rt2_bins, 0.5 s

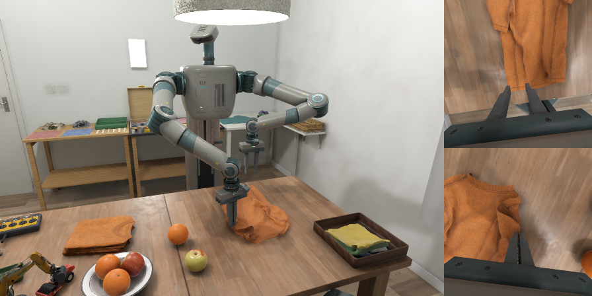R 642 -58 38, 0 3 -100, 24 -97 -3, 3. L 330 159 122, 1 0 -100, 0 -100 0, 40. Base. Camera 1590 -399 712, -91 28 -32, 30 96 0

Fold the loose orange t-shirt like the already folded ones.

0 123 143 150 117 127 131 244 128 128 128 128 128 128 174 128 128 128
